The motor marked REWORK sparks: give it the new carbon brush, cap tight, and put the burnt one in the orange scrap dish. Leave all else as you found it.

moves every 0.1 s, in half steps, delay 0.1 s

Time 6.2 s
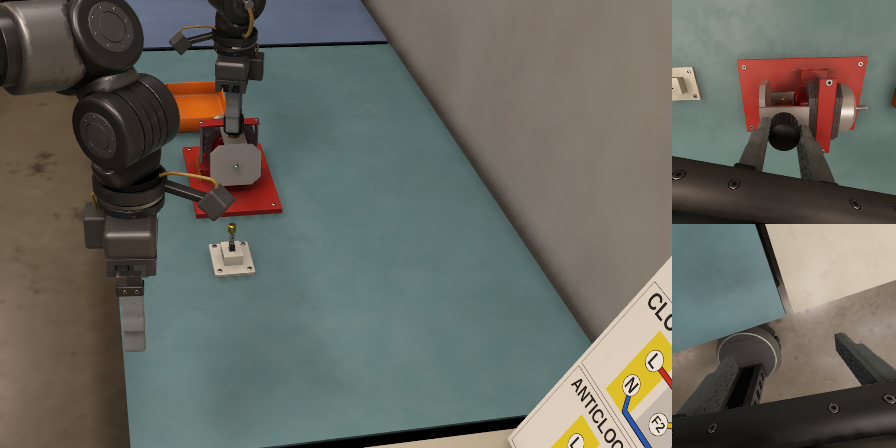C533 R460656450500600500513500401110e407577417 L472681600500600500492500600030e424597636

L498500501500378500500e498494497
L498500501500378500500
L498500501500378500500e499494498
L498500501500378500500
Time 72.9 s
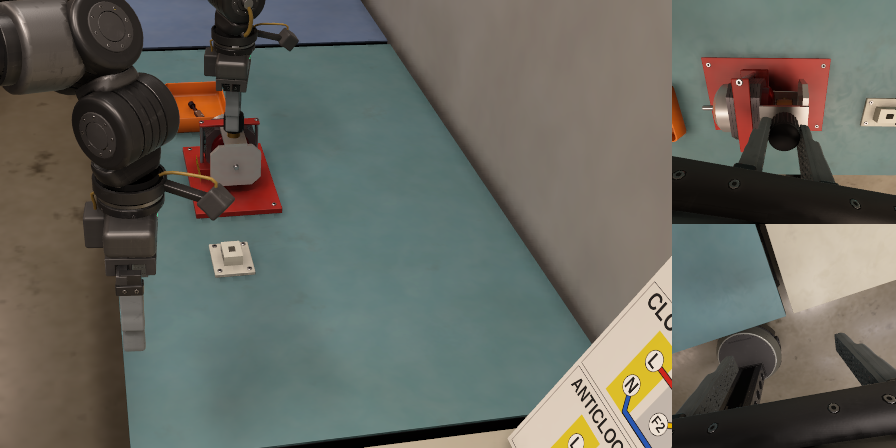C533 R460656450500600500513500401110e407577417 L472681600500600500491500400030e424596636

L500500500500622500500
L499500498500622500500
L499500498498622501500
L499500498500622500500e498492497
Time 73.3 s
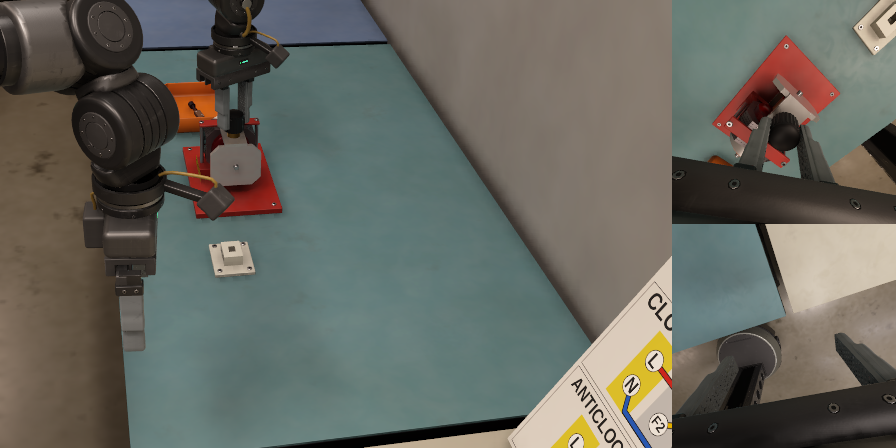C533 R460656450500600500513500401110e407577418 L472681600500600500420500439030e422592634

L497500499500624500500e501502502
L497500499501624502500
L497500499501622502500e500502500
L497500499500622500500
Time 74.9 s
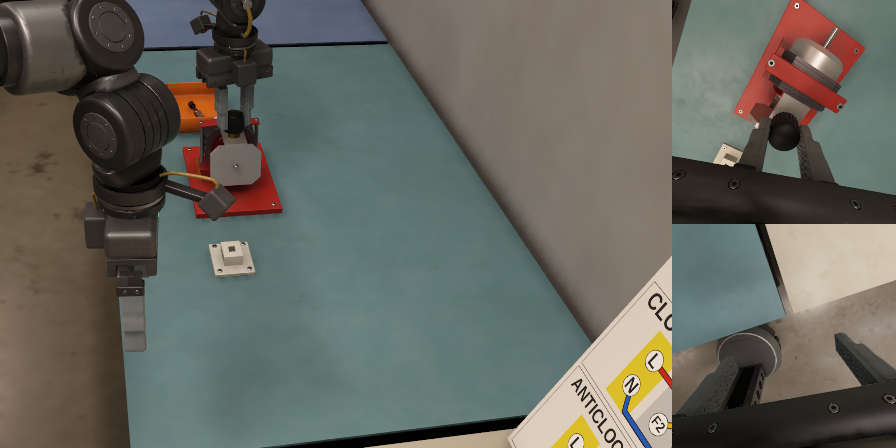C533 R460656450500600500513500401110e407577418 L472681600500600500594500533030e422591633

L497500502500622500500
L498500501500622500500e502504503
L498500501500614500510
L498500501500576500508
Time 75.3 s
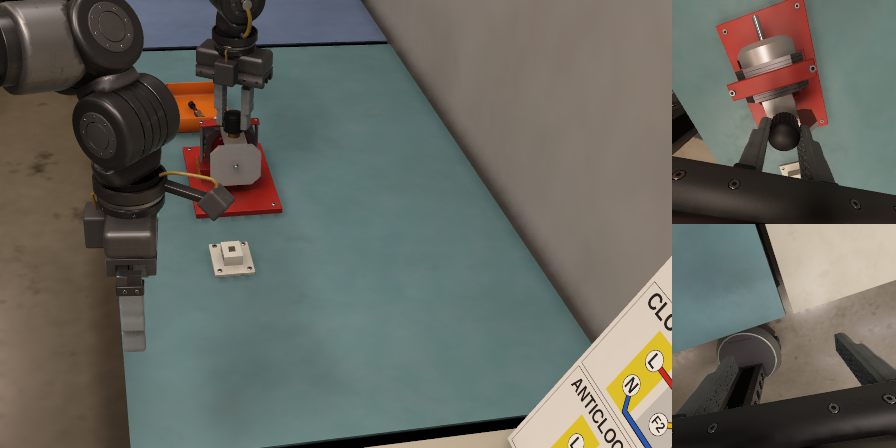C533 R460656450500600500513500401110e407577418 L472681600500600500592500461030e422591632

L498500501500532500500
hold
L500500500500494500500
L500500500500454500500
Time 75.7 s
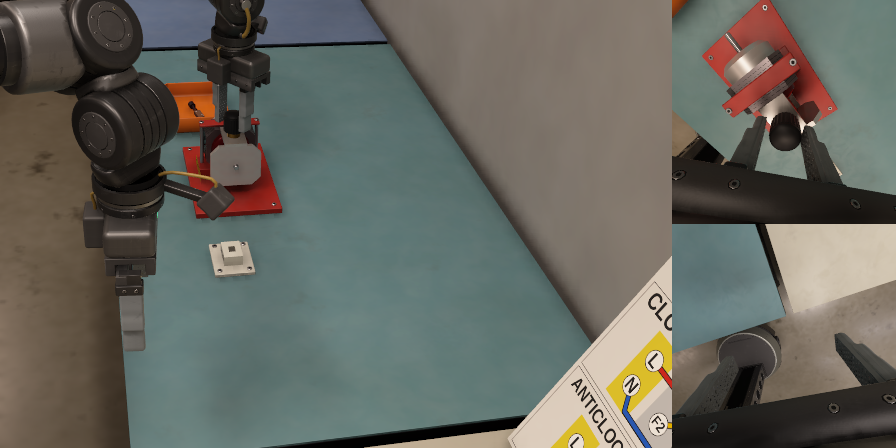C533 R460656450500600500513500401110e407577418 L472681600500600500581500441040e421590632

L500500500500410500500
L500500500500384500500
L501498502500378500500
L499500503500376500500
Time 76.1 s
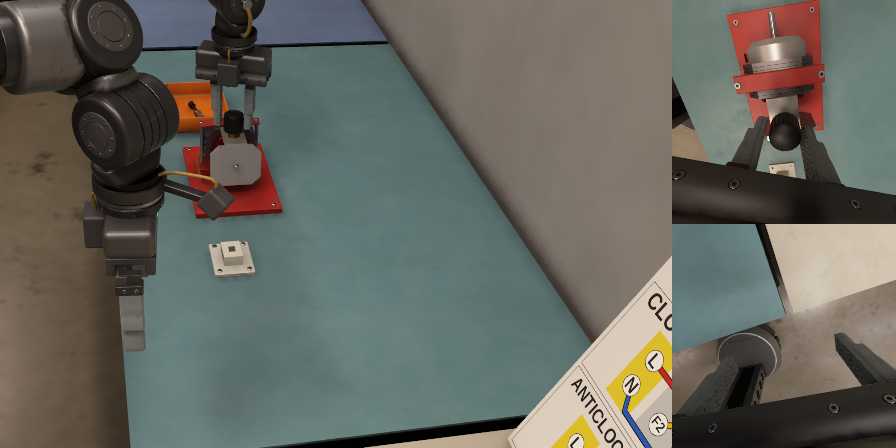C533 R460656450500600500513500401110e407577418 L472681600499600500600501507038e423594635

L500500500502378499500e505516509
L500500500502378499500e501504502
L500498500500376500500e500500500
L500500500500378500500e498498501
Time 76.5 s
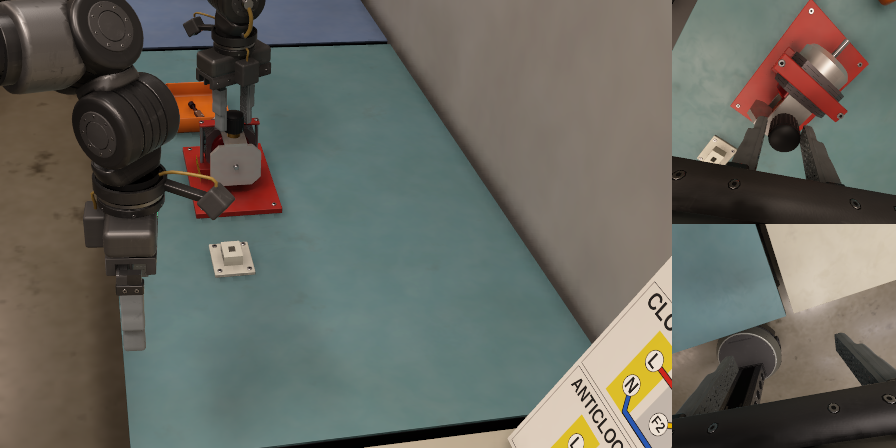C533 R460656450500600500513500401110e407577418 L472681600500600500561500579038e423596636

L500500500500378500500e500500500
L500500500500378500500e499496498
L498500501500378500500
L498500501500378500500e500498500
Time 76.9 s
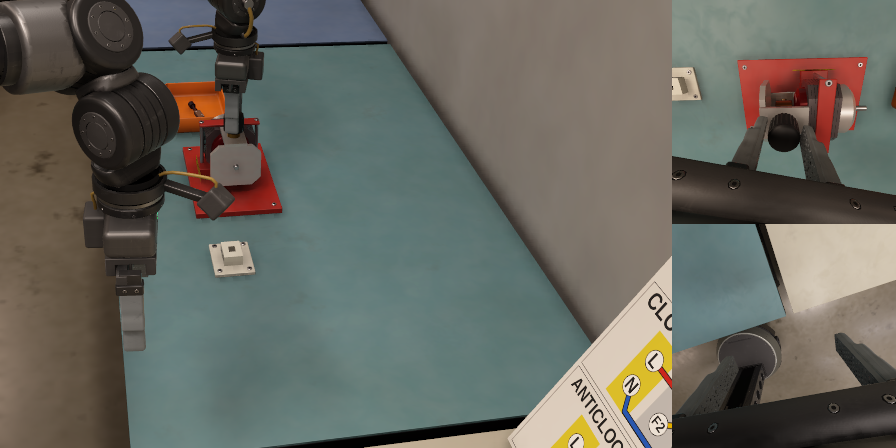C533 R460656450500600500513500401110e407577418 L472681600500600500492500600038e423596636

L500500500500378500500
L500498500500378500500e498494497
L500500500500378500500e499498498
L500500500500378500500e498494497
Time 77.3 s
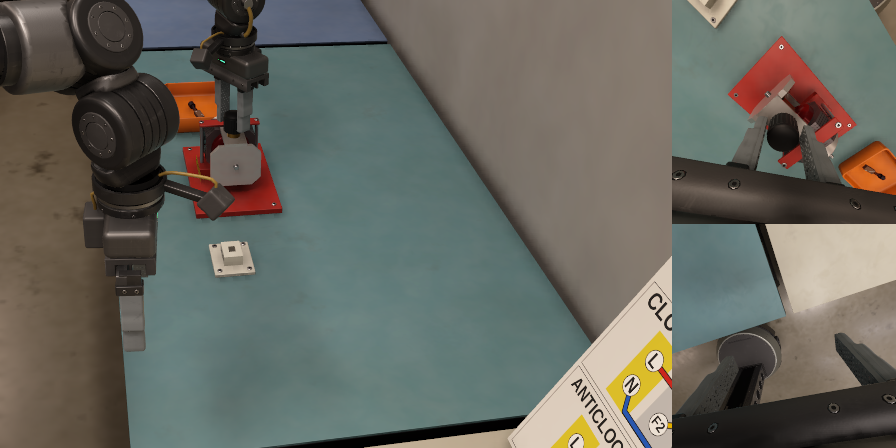C533 R460656450500600500513500401110e407577418 L472681600500600500415500552038e423596636

L500500500500378500500e502502499
L498498501500378500500e499498498
L498500501500378500500e500500500
L500500500500376500500e501498497
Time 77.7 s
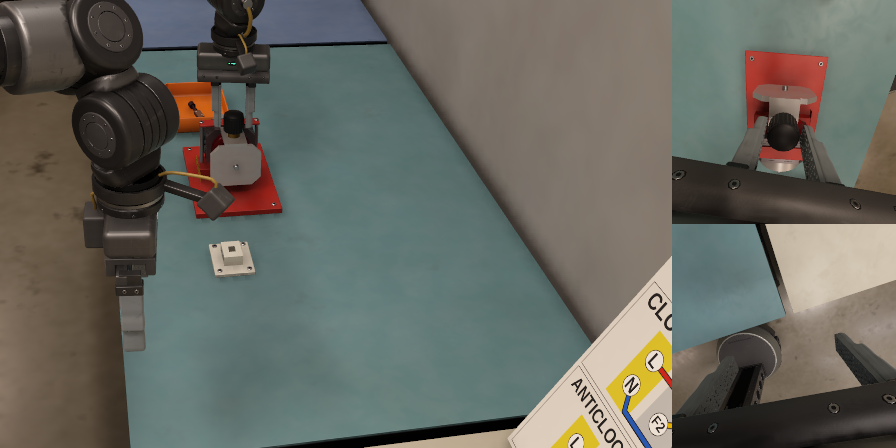C533 R460656450500600500513500401110e407577418 L472681600500600500402500482038e423596636

L500500500500376500500
L500500500500376500500e502502499
L500500500500386500500
L500500500500424500500e499498498
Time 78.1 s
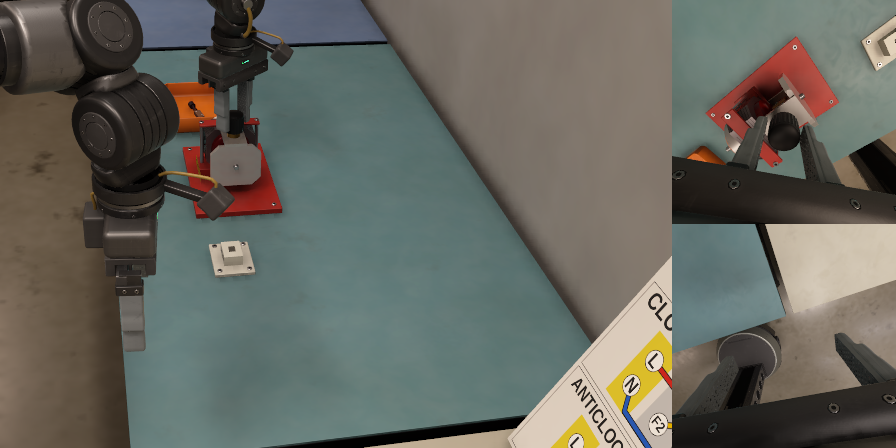C533 R460656450500600500513500401110e407577418 L472681600500600500447500415038e424597636

hold
hold
L499498498498500501483
hold
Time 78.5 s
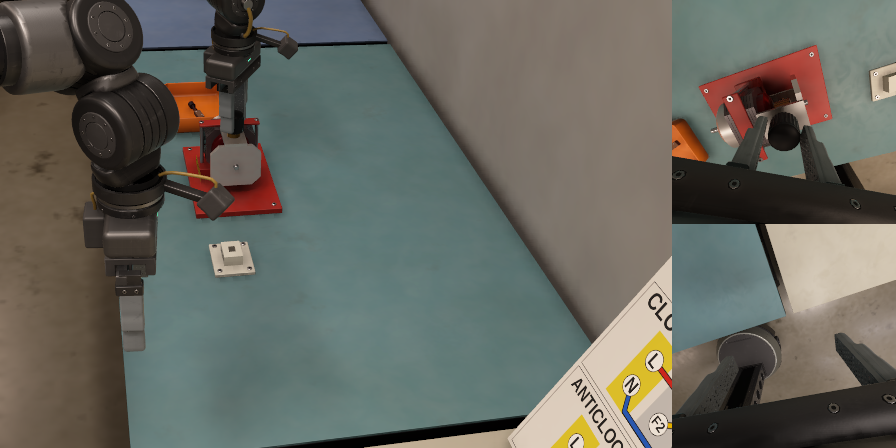C533 R460656450500600500513500401110e407577418 L472681600500600500468500405038e424596636

L500500500500500500500
hold
hold
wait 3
L498500501500546500500
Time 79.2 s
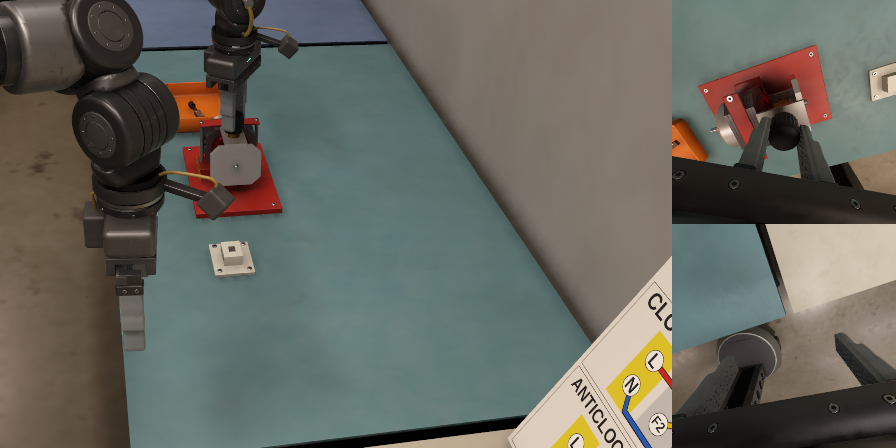C533 R460656450500600500513500401110e407577418 L472681600500600500469500405030e424596636

L498500501500594500500
L498500501500620500500
L499500498500622500500e492476486
L499500498500622500500
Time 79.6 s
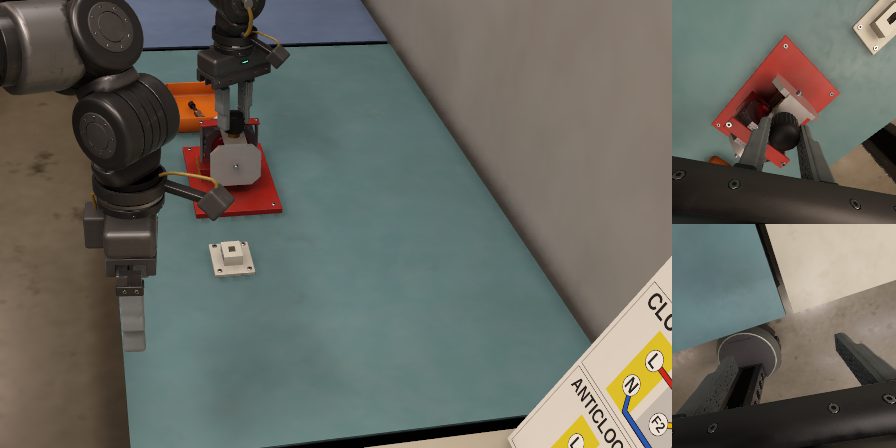C533 R460656450500600500513500401110e407577418 L472681600500600500420500440030e423595635

L499500498500624500500e495486491
L497500499500624500500
L497500499500622500500e498498501
L497500499500622500500
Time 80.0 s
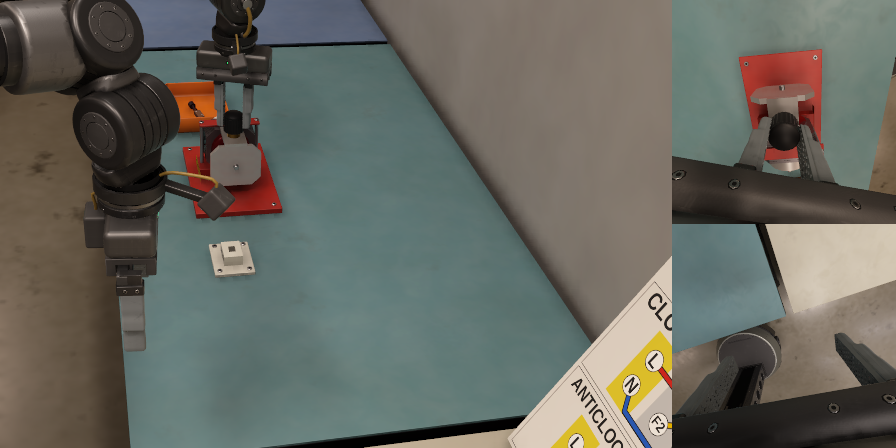C533 R460656450500600500513500401110e407577418 L472681600500600500404500529030e422591633

L497500499500624500500e502504503
L497500499500624500500
L497500499500622500500e500504504
L497500499500622500500e500506504
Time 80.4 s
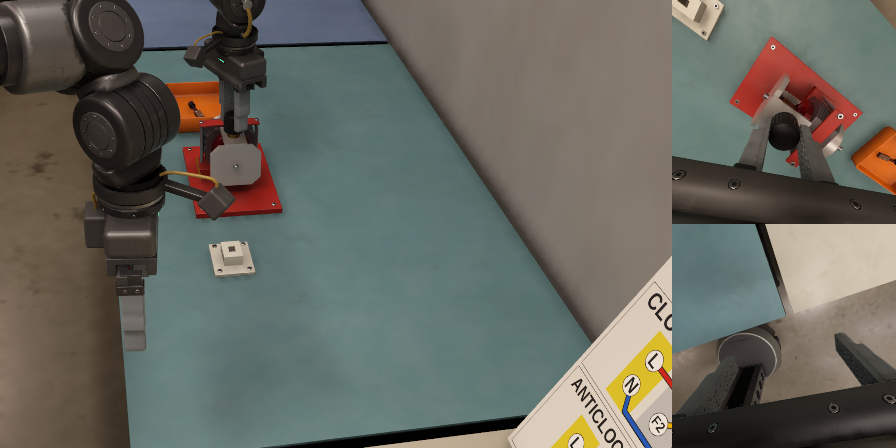C533 R460656450500600500513500401110e407577418 L473681600500600500458500591030e422591633

L497500499500622500500
L497500499500624500500e501500502
L496500500500624500500
L496500500500624500500e501506506
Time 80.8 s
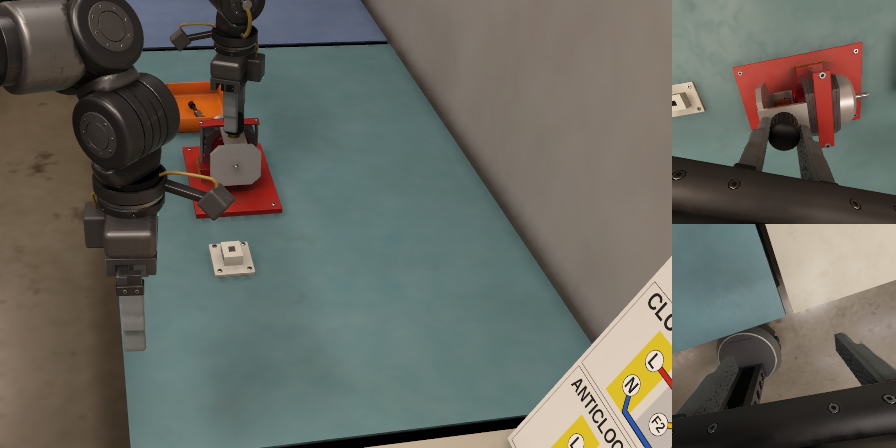C533 R460656450500600500513500401110e407577418 L473681600500600500529500596030e422591633

L496500500500624500500
L496500500500624500500e501504502
L497500502500622500500e500500500
L497500502500622500500e502504503
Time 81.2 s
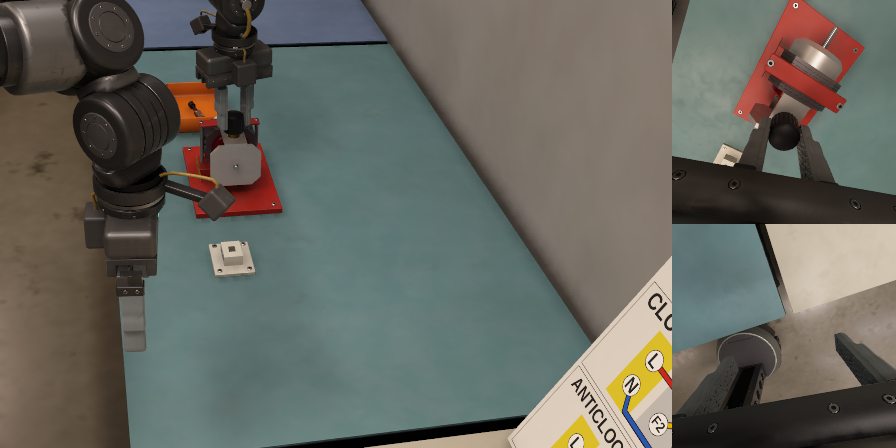C533 R460656450500600500513500401110e407577418 L472681600500600500595500532030e422591633

L497500502500622500500
L498500501500624500500e502502499
L498500501500614500510
L498500501500576500508
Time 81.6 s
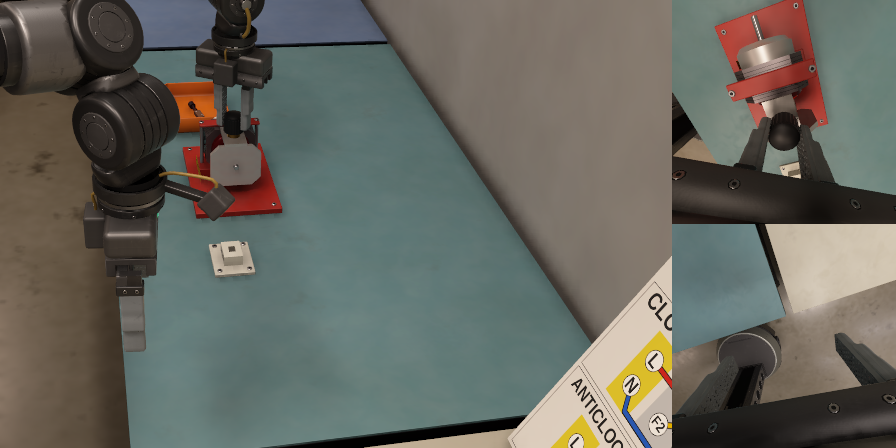C533 R460656450500600500513500401110e407577418 L472681600500600500592500461030e422591633

hold
L500500500500506500500
L500500500500492500500
L500500500500454500500
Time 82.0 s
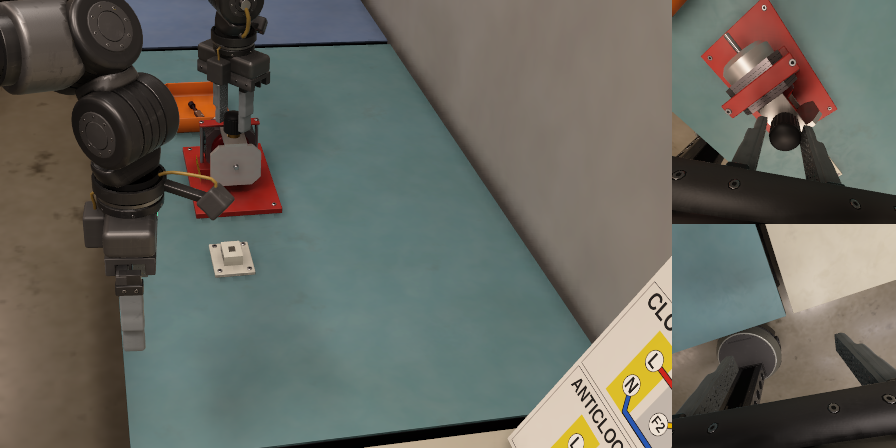C533 R460656450500600500513500401110e407577418 L472681600500600500581500441038e421590633

L500500500500412500500
L500500500500386500500
L500500500500380500500
L498500501500380500500
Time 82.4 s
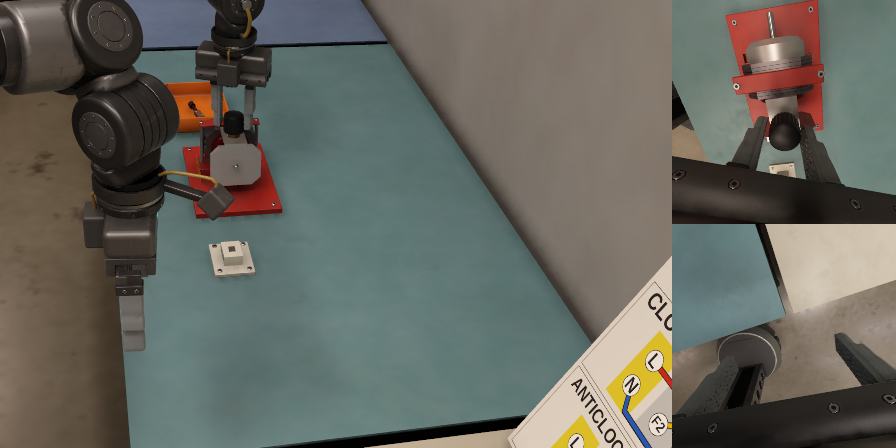C533 R460656450500600500513500401110e407577418 L472682600500600500600500506038e423594635

L501500502500380500500e505516509
L500500500500380500500e501504502
L500500500500380500500
L498500501500380500500e500498500
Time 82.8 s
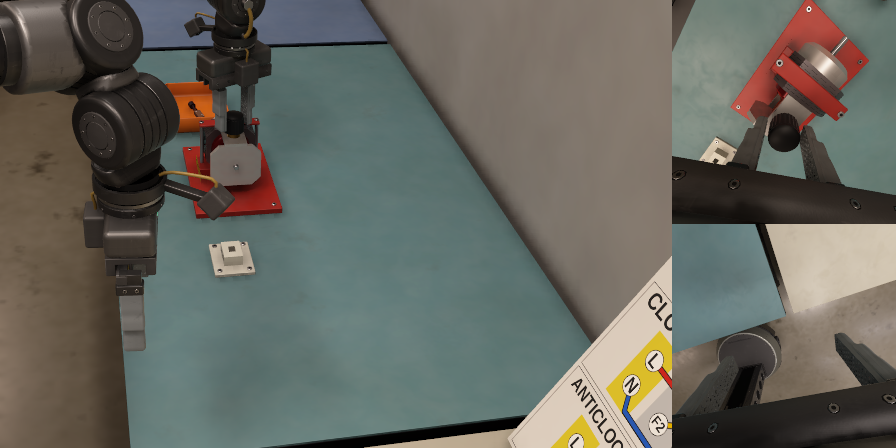C533 R460656450500600500513500401110e407577418 L472682600500600500571500570038e423596636

L498500501500380500500
L500498500500380500500e500494496
L500500500500380500500
L500500500500380500500e500496496
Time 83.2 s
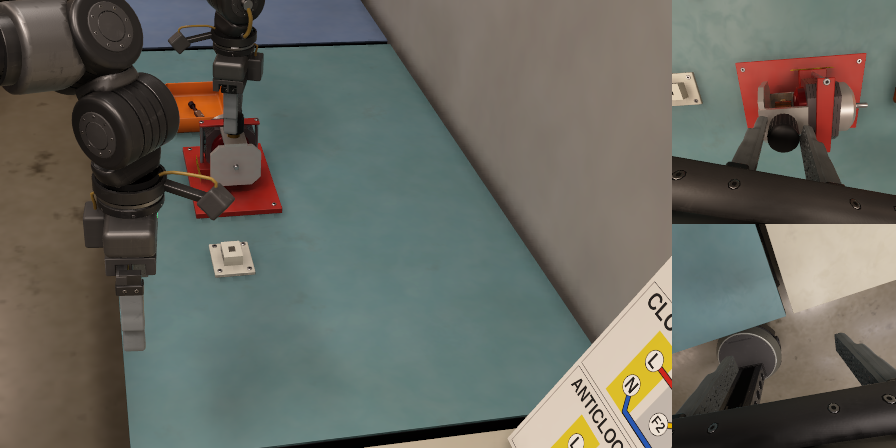C533 R460656450500600500513500401110e407577418 L472681600500600500487500599038e424597636

L498500501500380500500
L500498500500380500500e498494497
L500500500500380500500e501498497
L500500500500380500500e499492494
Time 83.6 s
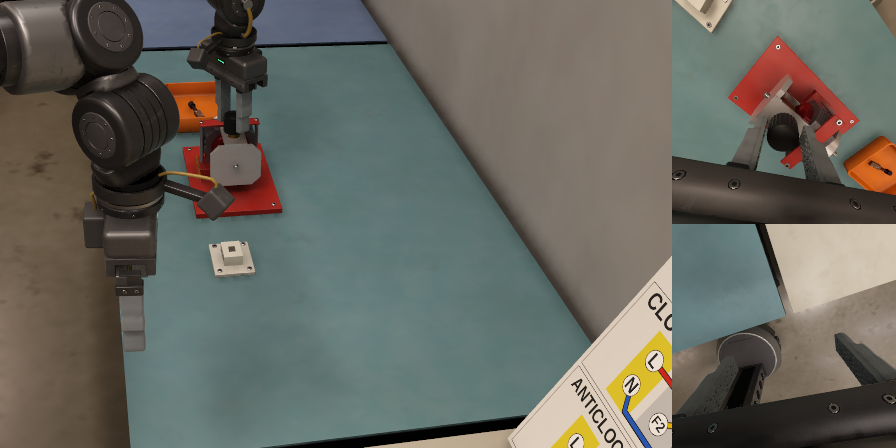C533 R460656450500600500513500401110e407577418 L472681600500600500418500558038e423596636

L500500500500382500500
L500500500500380500500e499498498
L498500501500380500500
L498500501500380500500e498494497
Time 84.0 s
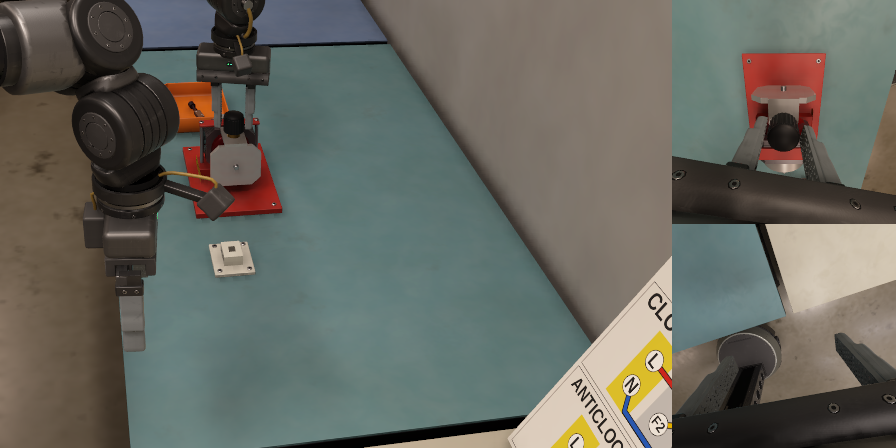C533 R460656450500600500513500401110e407577418 L472682600500600500402500481038e424597636

L500500500500380500500
L500498500500380500500e499496498
L500500500500386500500e500498500
L500500500500426500500
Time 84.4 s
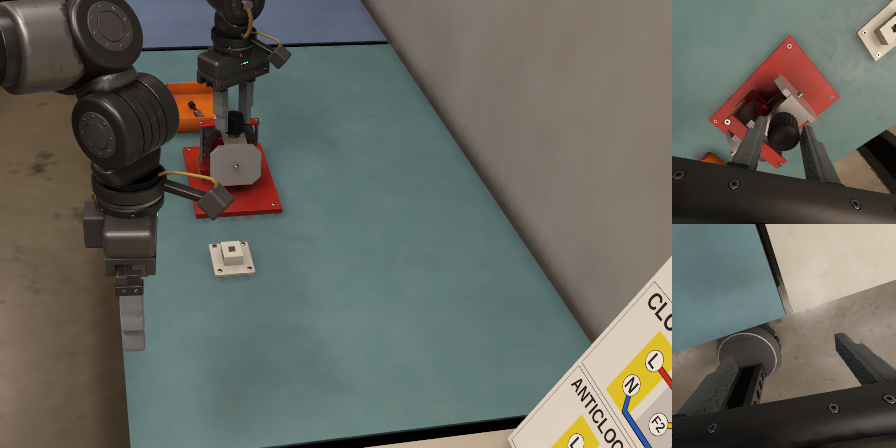C533 R460656450500600500513500401110e407577418 L472681600500600500439500421038e424597636

hold
hold
L498500501500500500483
hold
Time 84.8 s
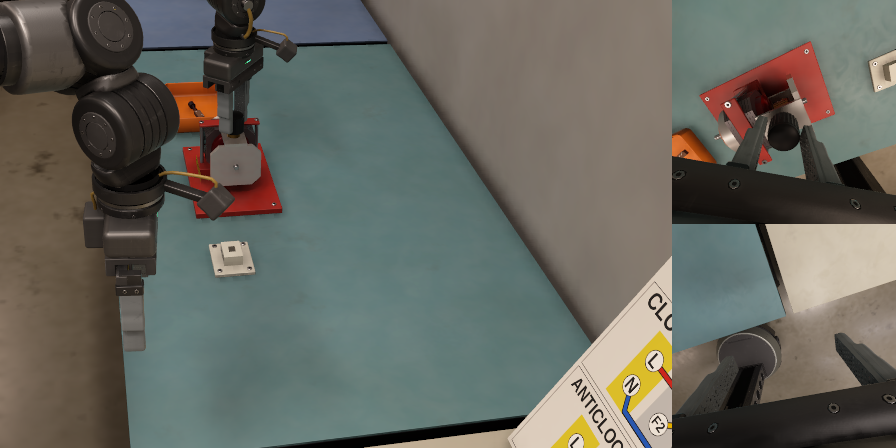C533 R460656450500600500513500401110e407577418 L472682600500600500459500409038e424596636

hold
hold
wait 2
L500500500498544501500
L500500500498590501500
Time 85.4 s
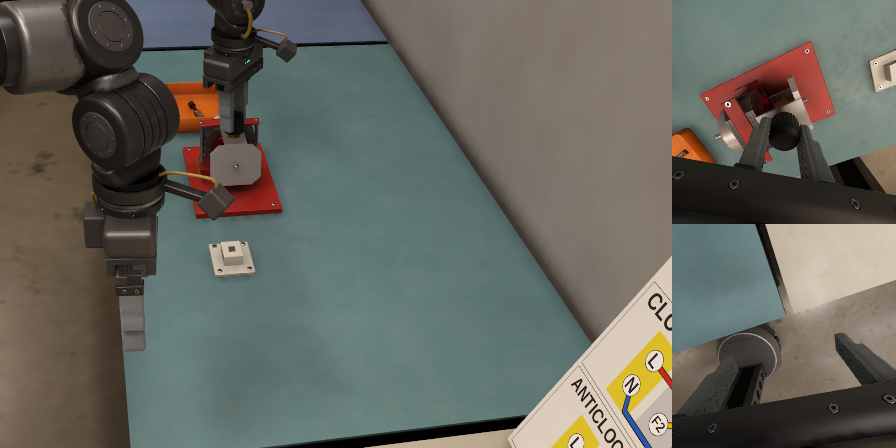C533 R460656450500600500513500401110e407577418 L472682600500600501459500409030e424596636

L499500498498616501500e491476489
L499500498498616501500
L499500498500616500500
L499500498500618500500e497492495
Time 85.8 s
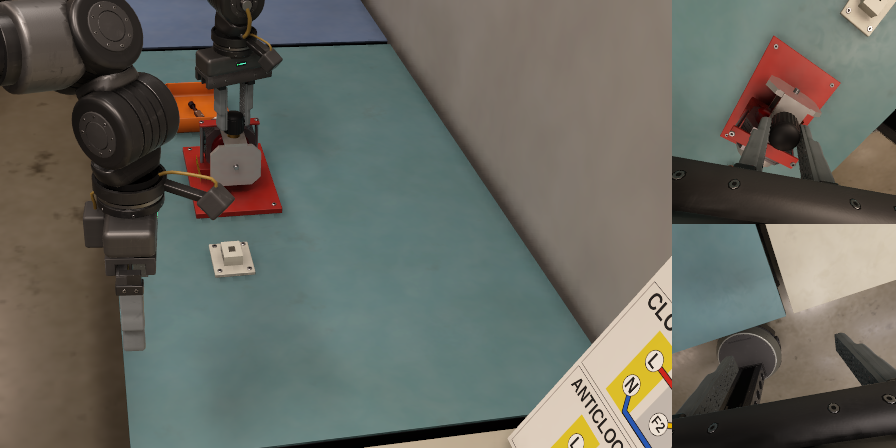C533 R460656450500600500513500401110e407577418 L472682601500600500411500455030e422593634

L499500498500620500500
L497500499500618500500e500500500
L496500497501618502500
L496500497501618502500e503504501
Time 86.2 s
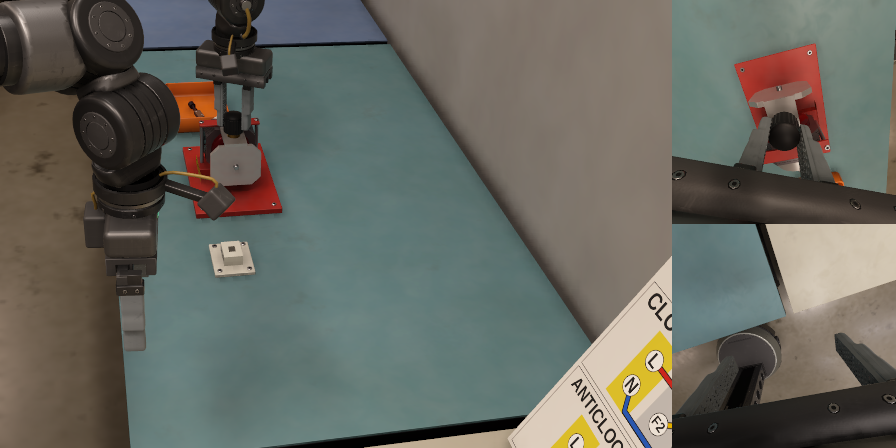C533 R460656450500600500513500401110e407577418 L472682601500600500406500533030e422591633

L496500497501620502500
L496500497501620502500e501504502
L495500498500620500500
L496500500500618500500e501502502
